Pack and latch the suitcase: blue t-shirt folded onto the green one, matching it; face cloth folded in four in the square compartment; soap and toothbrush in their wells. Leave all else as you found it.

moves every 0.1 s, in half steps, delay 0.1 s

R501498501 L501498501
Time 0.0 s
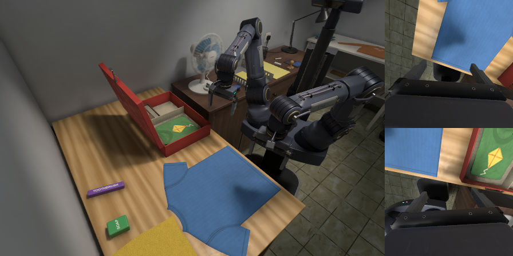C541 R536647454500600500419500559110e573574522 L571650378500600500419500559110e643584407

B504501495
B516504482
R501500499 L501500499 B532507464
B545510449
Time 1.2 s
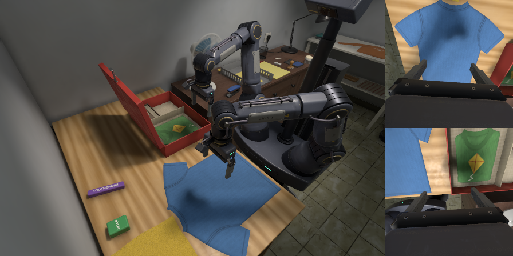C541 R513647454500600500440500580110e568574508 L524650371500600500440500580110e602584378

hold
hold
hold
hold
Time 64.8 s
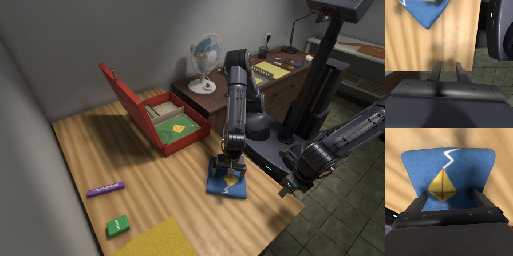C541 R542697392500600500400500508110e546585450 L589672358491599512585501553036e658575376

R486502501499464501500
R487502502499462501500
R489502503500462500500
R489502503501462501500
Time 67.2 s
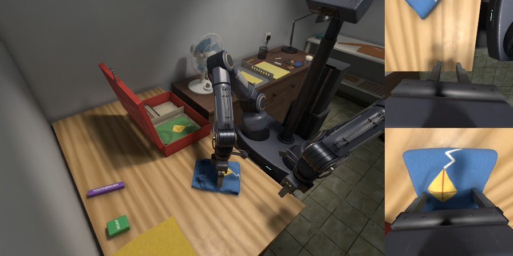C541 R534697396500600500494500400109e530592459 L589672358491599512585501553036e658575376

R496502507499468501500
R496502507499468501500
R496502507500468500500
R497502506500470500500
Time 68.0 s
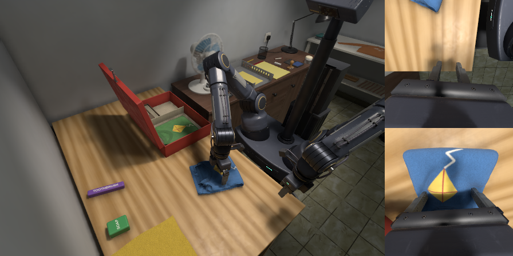C541 R532697398500600500536500407109e527594462 L589672358491599512585501553036e658575376

R497502506500476500500
R497502506499476501500
R497502506499476501500
R497502506500478500500
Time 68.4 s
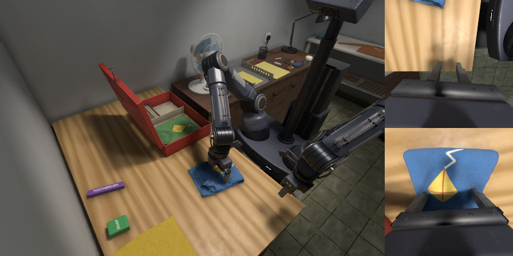C541 R532697398500600500551500414109e526595463 L589672358491599512585501553036e658575376

R497502506500480500500
R499502504500488500500
hold
hold
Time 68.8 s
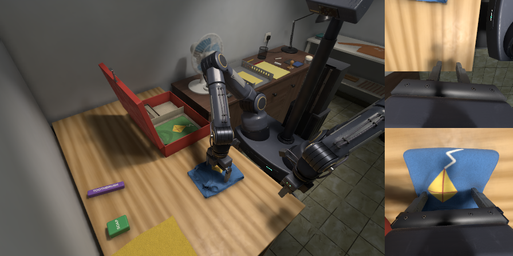C541 R531697399500600500560500420109e525595464 L589672358491599512585501553036e658575376

hold
R501492501
R501480501
R500466503
R500456503
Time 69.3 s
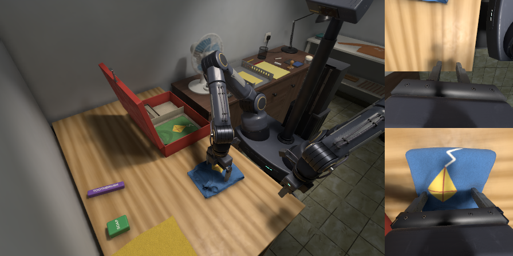C541 R531694399500600500560500420110e525594465 L589672358491599512585501553036e658575376

R501450501
R501452501
R501468501
R501488501
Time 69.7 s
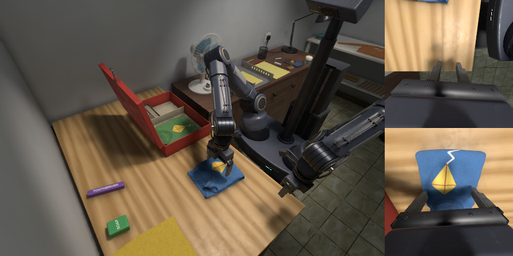C541 R531684399500600500560500420110e528591469 L589671358491599512585501553036e658575376

hold
hold
R500498506500506500497 L496500507
R501496511500514497493 L491500513
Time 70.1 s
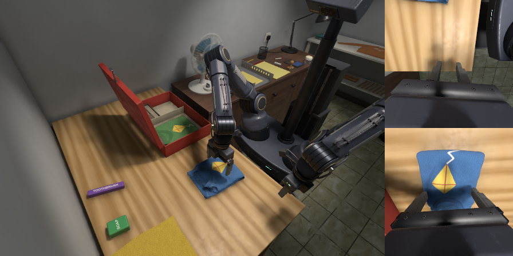C541 R531684399500600500560500420110e528590469 L589672358491599512585501553036e658575376

R501494514500520497500 L487502518
R501494514500520497489 L485502519501500501500
R502494515500522497500 L484502521
R502494515501524496495 L483502522
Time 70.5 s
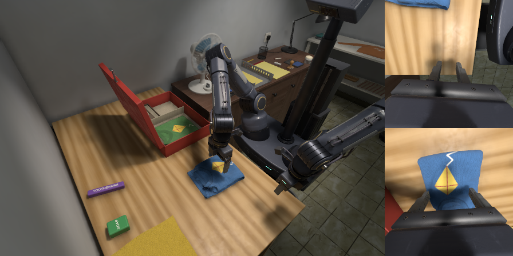C541 R531683402502600500548499413099e529589471 L586672361491599512585501553036e656575375

R501494517501526496500 L483502522501498501500
R501494517501528496495 L481502523
R502494518501528496500 L480504525501500501500
R505496518501528496495 L480506525503500500500
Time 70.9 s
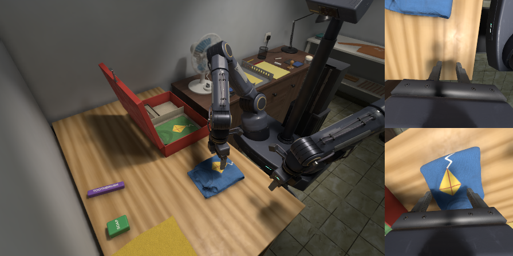C541 R531682405505600500530498405089e531587474 L581673366490599513584501554036e654575373

R504496520501530496500 L479506526504500501500
R504496520501532496494 L479504526503500503503
R505498518501532496500 L477506528
R506498517500534494494 L476508529501500501500
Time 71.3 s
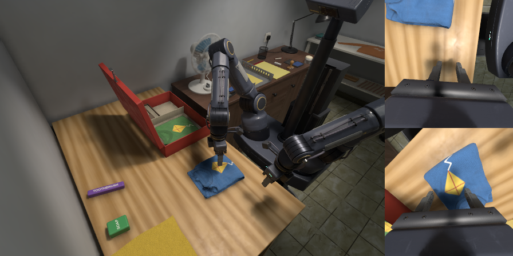C541 R532681409508600499508499400078e533586477 L577674371490598515584501554036e650576370

R506498517500534494500 L476508529504498501500
R508498518501534496494 L477506528
R508498518501534496500 L477508528
R509498517500534494494 L477508528501500501500
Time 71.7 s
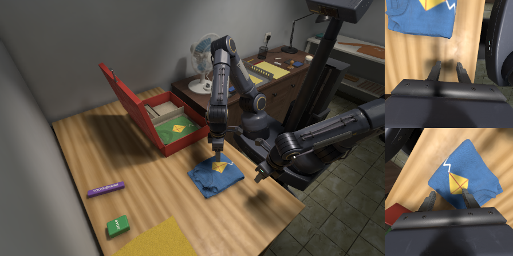C541 R533681412511599497482499402066e535584481 L571676377489598517584500555039e645577368

R509500514500534494500 L479510526e474508484
R510500512498534496496 L480510528
R510502512499532499500 L480510525
R509504514499532499495 L479512526
